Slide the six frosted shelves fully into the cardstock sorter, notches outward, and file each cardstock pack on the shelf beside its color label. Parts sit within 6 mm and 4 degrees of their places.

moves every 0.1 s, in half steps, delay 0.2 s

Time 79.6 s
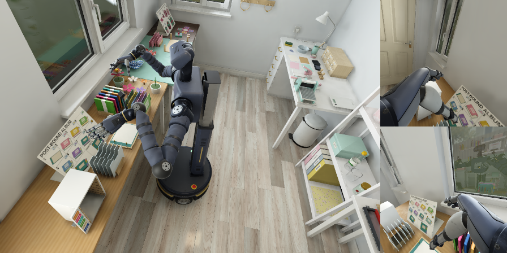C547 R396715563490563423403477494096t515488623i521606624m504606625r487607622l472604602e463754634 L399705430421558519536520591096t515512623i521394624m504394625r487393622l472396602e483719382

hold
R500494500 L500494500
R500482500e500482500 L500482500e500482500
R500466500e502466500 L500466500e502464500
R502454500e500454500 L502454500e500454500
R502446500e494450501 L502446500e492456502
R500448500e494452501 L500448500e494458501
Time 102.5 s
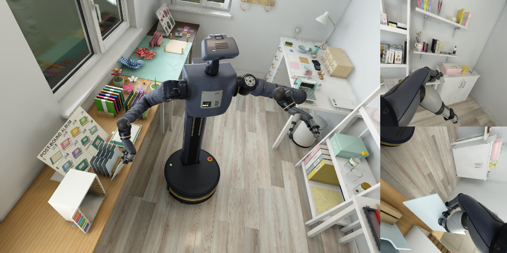C547 R426772420449565444586539466000t515540624i524554625m507554625r490543556l478542550e447747526 L645682413495558419404520520096t515512623i521394624m504394625r487393622l472396602e678697503

R560536440497498535500e548550452
R553538439501498536500e546548444
R546538440505498538500e541544439
R538532442507500537500e538538434
R532528443511502535500e535534428
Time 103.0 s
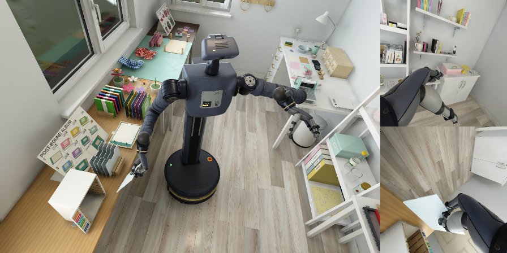C547 R439780405433546442571561466000t515540624i524554625m507554625r490543556l478542550e456757516 L645682413495558419404520520096t515512623i521394624m504394625r487393622l472396602e678697503

R524520444513502534500e530528423
R516516446517504533500e525522420
R510508447518506531500e523516418
R506500448518508531500
R500494449518508531500
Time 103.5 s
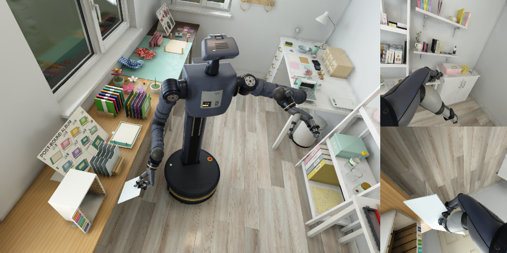C547 R446786389418527449544586475000t515540624i524554625m507553625r490543556l478542550e466766492 L645682413495558419404520520096t515512623i521394624m504394625r487393622l472396602e678697503

R495488452518510529500
R491482453518512529500
R487476454518514529500
R481470455517516527500
R475464456517516527500
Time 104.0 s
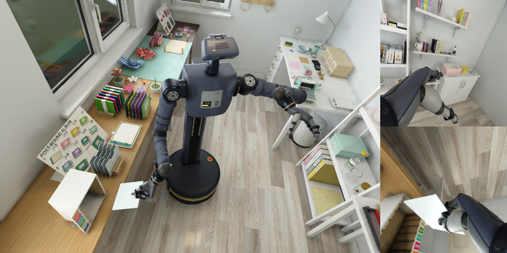C547 R444782377409512460519597486000t515540624i524554625m507553625r490543556l478542550e469766474 L645682413495558419404520520096t515512623i521394624m504394625r487393622l472396602e678697503

R474462460515514526500
R474464468512512520500
R477470478507510515500
R481478485504506509500
R486488492503504506500
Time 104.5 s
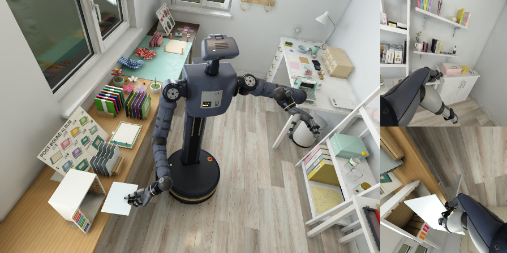C547 R437772367404495473495600499000t515540624i524554626m507553625r490543556l478542550e471761454 L645682413495558419404520520096t515512623i521394624m504394625r487393622l472396602e678697503

R489494498
R494496499
hold
hold
R500500500
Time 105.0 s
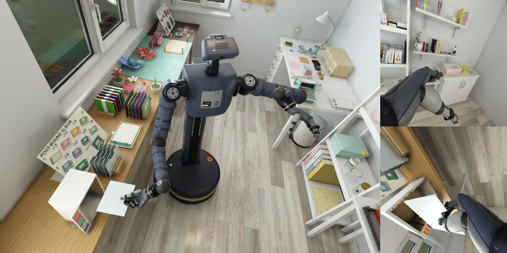C547 R434770366403492475492600501000t515540624i524554626m507553625r490543556l478542550e470759450 L645682413495558419404520520096t515512623i521394624m504394625r487393622l472396602e678697503

hold
R489500498502500500500
R471498497502502500500
R454498495502504498500
R448498494503506495500t501512496m499495498
R454498495503504495500
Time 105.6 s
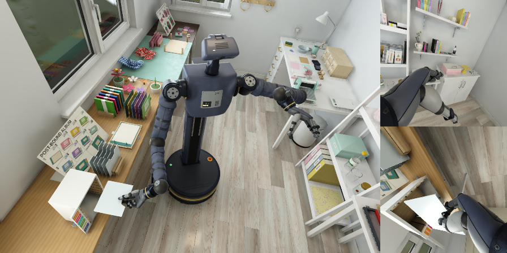C547 R429770365403493477493600502000t515540624i524554626m507553625r490543556l478542550e468757448 L645682413495558419404520520096t515512623i521394624m504394625r487393622l472396602e678697503

R469500498
R482498499
R488498502
hold
R498500500
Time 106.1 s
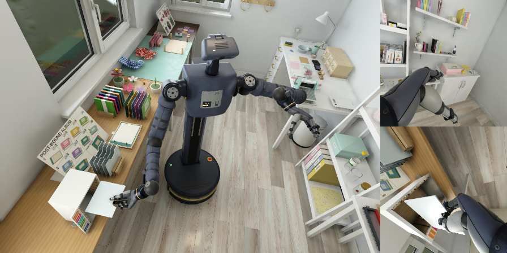C547 R421769364402496478495600504000t515540624i524554625m506554625r490543556l478542550e465756447 L645682413495558419404520520096t515512623i521394624m504394625r487393622l472396602e678697503

hold
hold
hold
R496500503498500502500
R493500503497498507500
R492500502
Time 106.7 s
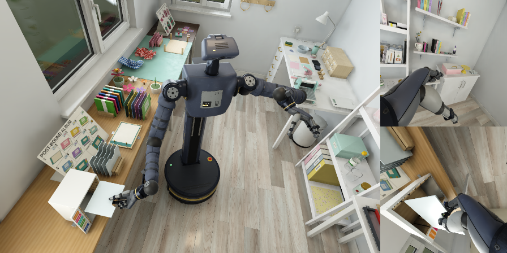C547 R421769365402495478495600504000t515540624i524554626m506554625r490543556l478542550e464756448 L645682413495558419404520520096t515512623i521394624m504394625r487393622l472396602e678697503

R492500502
R492500502
R494500501
R496498501
hold
